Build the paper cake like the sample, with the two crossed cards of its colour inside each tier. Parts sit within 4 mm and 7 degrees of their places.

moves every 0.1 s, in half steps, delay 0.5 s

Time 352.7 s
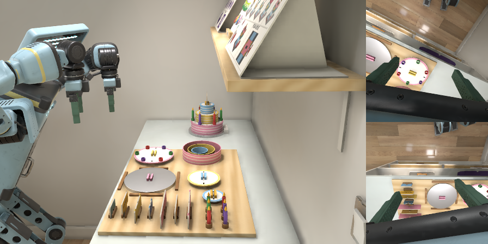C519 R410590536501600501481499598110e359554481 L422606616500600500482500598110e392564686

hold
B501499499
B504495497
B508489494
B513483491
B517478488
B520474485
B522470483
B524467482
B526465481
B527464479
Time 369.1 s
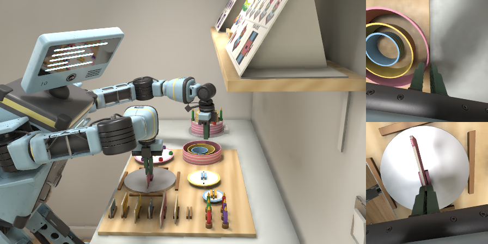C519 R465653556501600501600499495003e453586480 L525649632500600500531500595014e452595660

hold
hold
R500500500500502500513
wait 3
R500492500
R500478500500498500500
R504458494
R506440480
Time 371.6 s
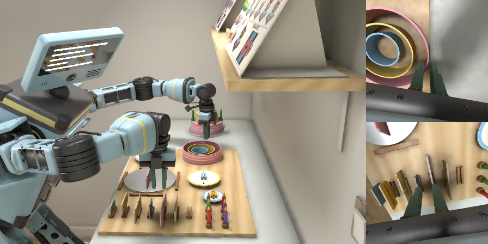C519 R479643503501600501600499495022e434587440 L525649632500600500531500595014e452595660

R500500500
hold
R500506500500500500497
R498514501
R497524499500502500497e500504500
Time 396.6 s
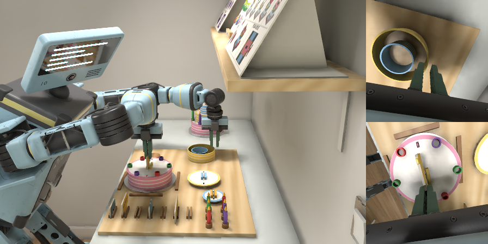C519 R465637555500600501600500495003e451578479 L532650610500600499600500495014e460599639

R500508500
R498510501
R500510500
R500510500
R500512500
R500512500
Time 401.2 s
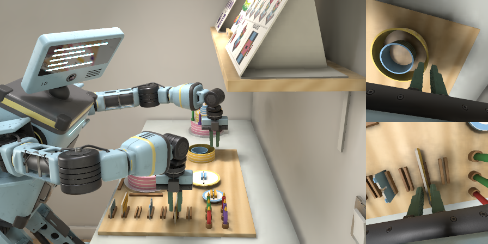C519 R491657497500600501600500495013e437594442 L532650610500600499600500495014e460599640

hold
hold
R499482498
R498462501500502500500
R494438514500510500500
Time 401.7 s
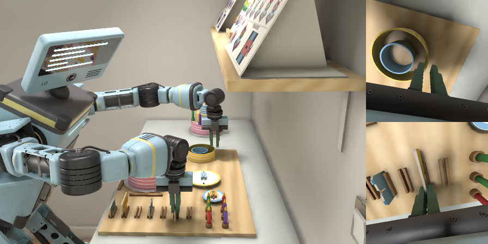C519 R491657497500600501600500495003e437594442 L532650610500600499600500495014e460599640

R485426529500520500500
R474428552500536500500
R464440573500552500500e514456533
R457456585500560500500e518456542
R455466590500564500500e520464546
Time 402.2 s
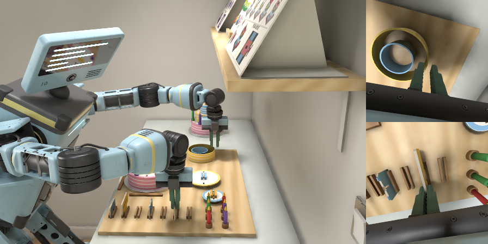C519 R491650498500600501600500491003e437591442 L532650610500600500600500495014e460599640

R455474590500566500500e520466550
R455476590500568500500e518462556
R453476591500568500500
R453476591500568500500
R455478590503568501500
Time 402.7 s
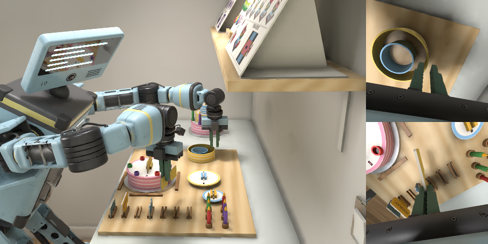C519 R481635517501600501585500447003e440580451 L532650610500600499600500495014e460599640

R456482590503566501500
R457492587500564500500
R460506579500558500500e503472572
R472520553502540499500
R488528526500520500500
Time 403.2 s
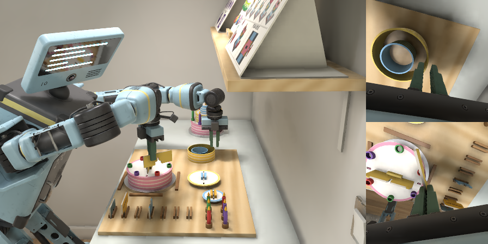C519 R468629542500600501538501407003e445570468 L532650610500600499600500495014e460599640

R497520508
hold
R499500498502500499500
R499500498
hold
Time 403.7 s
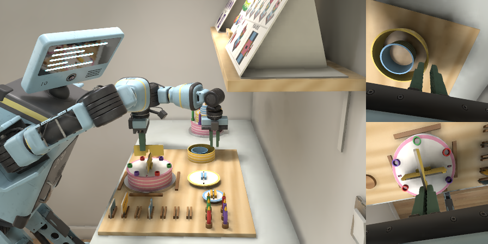C519 R459631559500600501496501400003e446566483 L532650610500600499600500495014e460599640

hold
R502504499
R502506499
R500508500
R500508500
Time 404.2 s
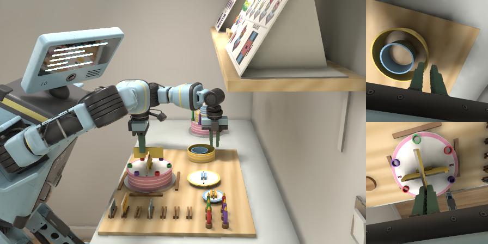C519 R459632559500600501495501400003e446566483 L532650610500600499600500495014e460599640

R500510500
R500512500
R500512500
R501510502
R500510500
R500512500
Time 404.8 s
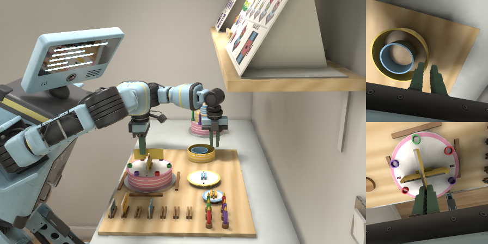C519 R460634559500600501495501400003e447567483 L532650610500600499600500495014e460599640

R500512500
R500512500
R500512500
R500512500
R500512500
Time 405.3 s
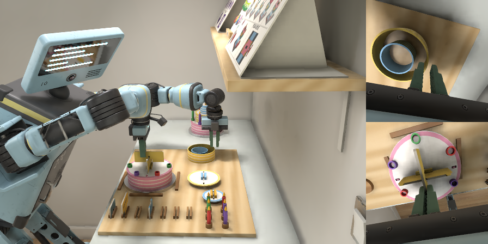C519 R460637559500600501495501400003e448568483 L532650610500600499600500495014e460599640

R500510500
R500510500
R500508500
hold
R500500500
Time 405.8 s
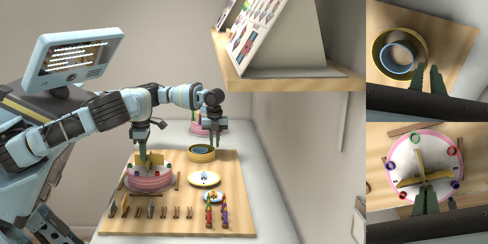C519 R460640559500600501495501400003e448570484 L532650610500600499600500495014e460599640

hold
hold
hold
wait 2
R500500500500500500497 L500510500
L500520500500500500496
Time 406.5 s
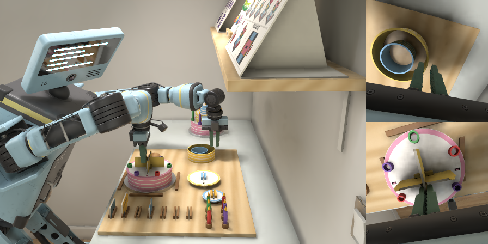C519 R460642559500600501495501400003e449571484 L532650610500600499600500495014e460599640

L501528502
R500500500500500500506 L501530502
L500526500
L500518500
hold
L500502500500500500503
R500500500500500500513 L500500500500500500497
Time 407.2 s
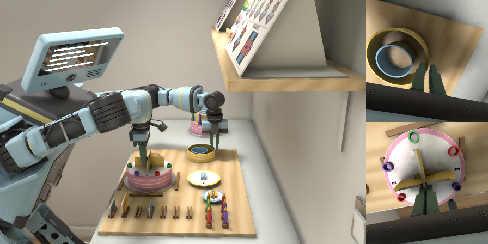C519 R460642559500600501495501400003e449571484 L532656610500600499600500495010e460602640

L500500500500500500496
L499500498500500500497
L500500500500500500497
L500500500500500500497
hold
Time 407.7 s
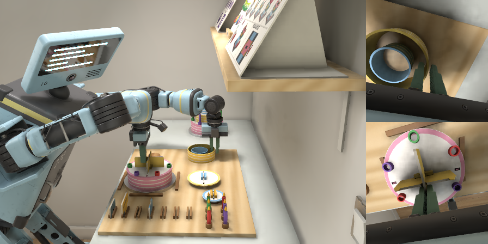C519 R460642559500600501495501400016e449571484 L532658610500600500600500495005e460603640

hold
L500500500500500500506
hold
hold
hold
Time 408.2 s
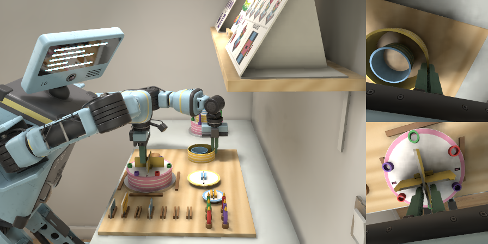C519 R460642559500600501495501400016e449571484 L532658610500600500600500495002e460603640

hold
R500484500 L500484500
R501466497500498500500 L496464497500498500500
R502446486500490500500 L483442488500494500500
R505440469500478500506 L468428475500488500500
R509462445500460500500 L451428462500480500500e489458528
R513494425500442500500 L436438451498474501500
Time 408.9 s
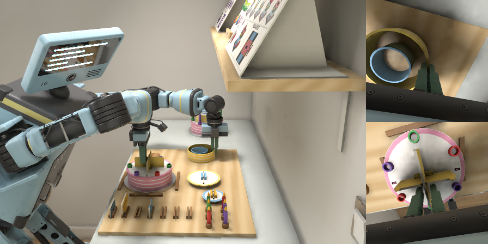C519 R460642559500600501495501400016e448570484 L532658610500600500600500495003e460602640

R517514414500434500500 L426450442499470503500
R516520413498434501500 L422460440499468503500
R514520413498436501500 L420466439501468502500
R515520415500434500500 L419470437500468500500
R515518415500434500500e471528430 L418470435498468501500e494476496
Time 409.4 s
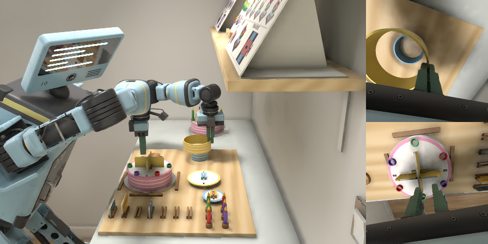C519 R461630550500600501518501402022e445569472 L523641604501600500600499506003e458593646

R515520415498434501500 L418472435499466503500
R515522415498434501500 L418474435499466503500
R515528415500434500500 L418478435498466501500
R515534420500440500500 L422490440500468500500
R513542430500446500500 L431504444500472500500e505486473
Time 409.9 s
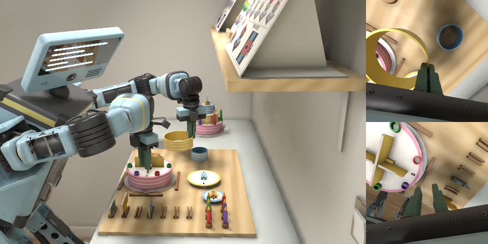C519 R465635527500600502572501430022e440578451 L502631587501600500594499535003e456588649

R509544454500464500500 L454520464499482503500e505498482
R505536478499482498500 L479528484499490503500e504508494
R502520495 L494520496
R500506500498498501500
L500500500
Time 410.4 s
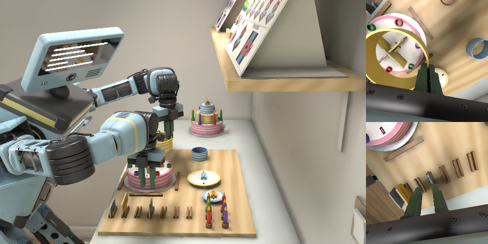C519 R469643504500600501598500481022e430588436 L480626571501600500579499562003e457583643

R500500500500500500500
hold
L500504500
L500506500
L500506500
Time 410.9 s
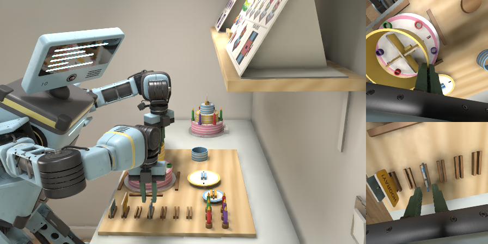C519 R470649499500600501600500495022e429591434 L476630567500600500574500567003e458584642

L500506500
L500508500
L500510500
L500510500
L500510500
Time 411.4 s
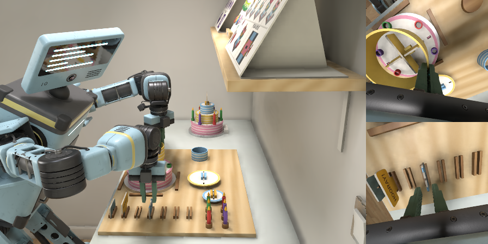C519 R470649499500600501600500495022e429591434 L476631567500600500574500567003e458585642

L500512500
L500512500
L501512502
L501512502
L500512500
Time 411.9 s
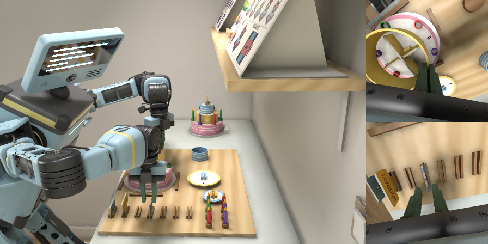C519 R470649499500600501600500495022e429591434 L476634567500600500574500567003e458586642

L500510500
L500510500
L500512500
L500512500
L500512500
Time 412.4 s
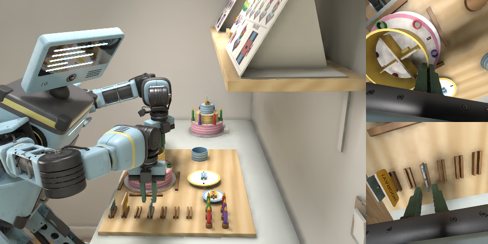C519 R470649499500600501600500495022e429591434 L476637567500600500574500567003e458588642

L500512500
L498510501
L498510501
L500510500
hold
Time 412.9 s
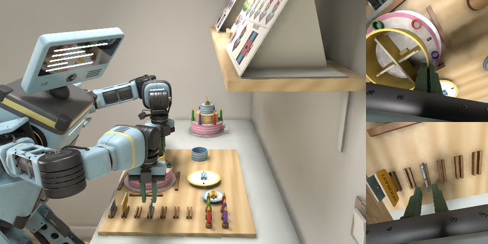C519 R470649499500600501600500495022e429591434 L476640567500600500574500567003e458590643

L500504500
hold
L500500500
hold
hold
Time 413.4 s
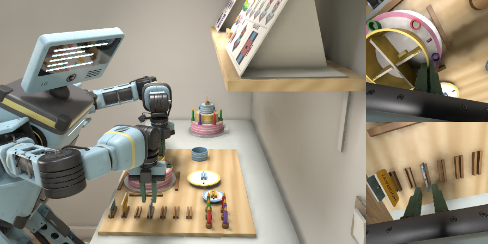C519 R470649499500600501600500495022e429591434 L476642567500600500574501567003e459591643

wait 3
L500500500500500500510
hold
hold
L500488500
L500472500
L510458497500506500500
L525454492500514500524
L545472487500524500500
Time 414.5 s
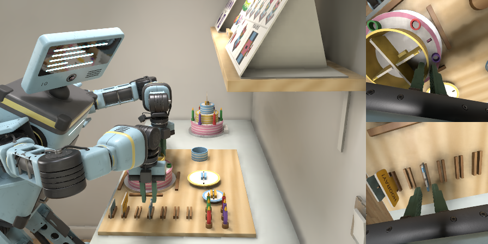C519 R470649499500600501600500495022e429591434 L476642567499600500574501567013e459591643

L558500483500532500500
L566522484500536500500
L569526482500538500500
L569526482500538500500e510514455
L569526482501538497500e507510454
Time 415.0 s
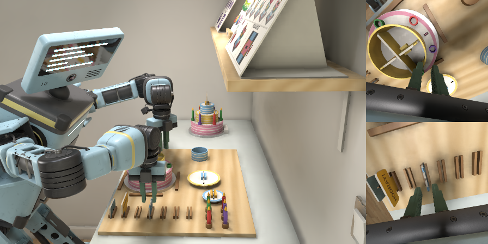C519 R470649499501600501600500495022e429591434 L481633566500600499581501559033e459588640

L567528481501538497500e504512454
L567532481499538498500
L567540481499536498500
L563548483499534498500
L547548486499524498500
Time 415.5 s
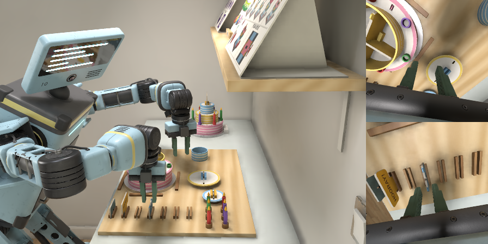C519 R470649499500600501600500495022e429591434 L499639561499600500596501528037e462592628

L528542493499514498500
L512526497
L503512501
L500502500
hold
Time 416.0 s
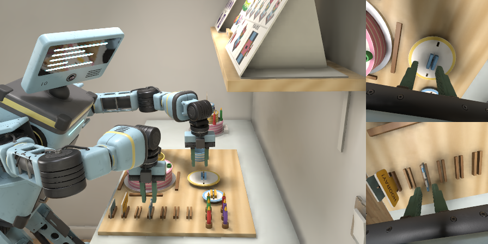C519 R470649499500600501600500495022e429591434 L515650556499600499600501497037e462599613

hold
L500504500
L500512500500500500493
L500520500
L500522500
L500520500
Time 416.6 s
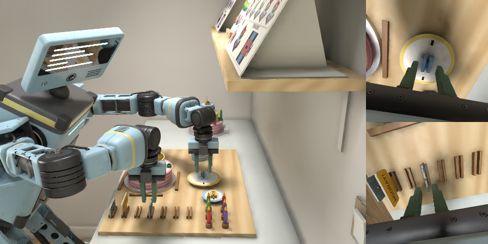C519 R470649499500600501600500495022e429591434 L517654556500600499600500495037e462601612

L500514500
L500508500
hold
hold
L500500500500500500488
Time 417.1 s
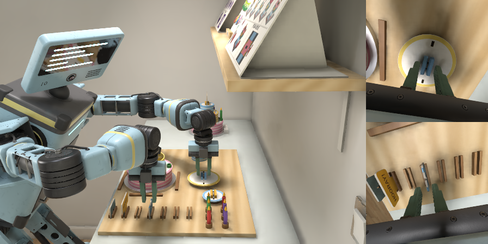C519 R470649499500600501600500495022e429591434 L516658556500600499600500495030e462603612

hold
hold
hold
L500496500
L500482500500500500497
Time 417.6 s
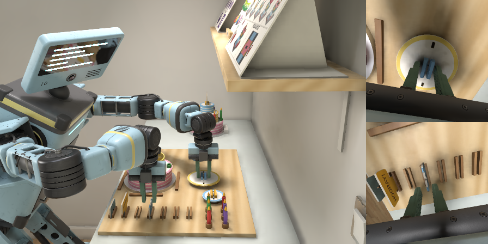C519 R470649499500600501600500495022e429591434 L516660556500600499600500495030e462604612

L497462499
L487438500e501460511
L471424500
L453420503
L434428501
L420438500
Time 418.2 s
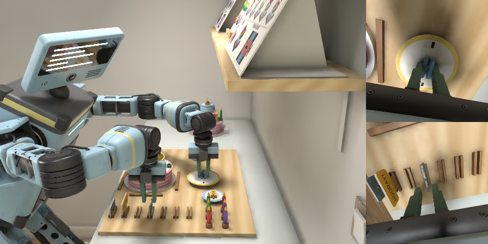C519 R470649499500600501600500495022e429591434 L516657556500600499600500495020e462602612

L412450502e495468545
L406462503501500502500
L403468502
L401476501
L401482501e492482526
